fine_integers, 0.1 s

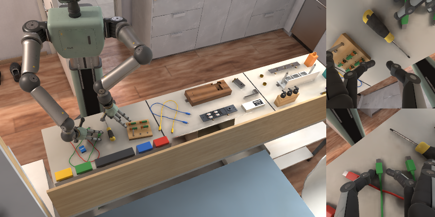R 478 -21 18, -56 36 -74, 50 86 3, 25, tips 0 -23 145, 23 99 132, 0 20 146, -23 99 132. L 458 152 94, -8 18 -98, -64 -76 -9, 25, tips 0 23 145, 23 -102 129, 0 -21 146, -23 -102 129. Base. Camera 1575 116 1558, -61 19 -77, 20 98 7
47784,-2141,1798,-6197,-23468,-2841,2525,0,-2264,14481,2303,9927,13215,0,2031,14642,-2303,9942,13201,45808,15221,9388,-28142,10192,2007,2544,0,2260,14508,2303,-10247,12895,0,-2054,14647,-2303,-10247,12895,0,0,0

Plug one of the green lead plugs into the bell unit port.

47801,-2105,1794,-6190,-23468,-2845,1798,0,-1764,14481,2303,10206,12933,0,1531,14642,-2303,10295,12855,45822,15221,9380,-28142,10191,2009,2546,0,2264,14482,2303,-10296,12902,0,-2063,14609,-2303,-10295,12903,10,10,1
